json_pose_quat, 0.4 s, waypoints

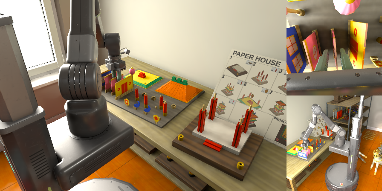R 424 283 85, 0 -1 -100, 7 -100 1, 26. Base. Camera -261 -605 651, 61 61 -52, 70 -72 -2
{"arm": {"position": [0.424, 0.283, 0.085], "rotation": [0.004, 0.999, 0.034, 0.000], "gripper": 0.026}, "base": [0.000, 0.000, 0.000]}

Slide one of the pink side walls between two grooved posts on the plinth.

{"arm": {"position": [0.424, 0.282, 0.085], "rotation": [0.000, 0.999, 0.034, -0.001], "gripper": 0.000}}
